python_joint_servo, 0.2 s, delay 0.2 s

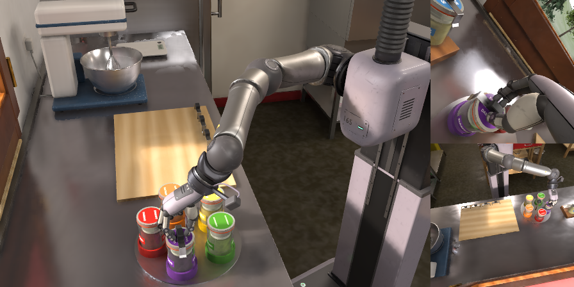R joints 103 -4 65 45 -98 -68 74, 664 53 983, 0 0 -100, 94 -34 0, 17, tips 13 25 105, 20 54 105, 5 54 105, -8 36 47. Torso joints 769. Base. Camera 964 690 1658, -44 -72 -55, -85 52 0
arm.servo_j([1.794, -0.076, 1.131, 0.791, -1.716, -1.187, 1.297])
arm.gripper.move(0.017)
arm.move_thumb(0.013, 0.025, 0.105)
arm.move_index(0.020, 0.054, 0.105)
arm.move_middle(0.005, 0.054, 0.105)
arm.move_ring(-0.008, 0.036, 0.047)
torso.move(0.769)
base.move(0.000, 0.000, 0.000)

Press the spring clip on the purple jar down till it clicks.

arm.servo_j([1.830, -0.052, 1.171, 0.855, -1.732, -1.235, 1.320])
arm.gripper.move(0.018)
arm.move_ring(-0.008, 0.034, 0.054)
torso.move(0.768)
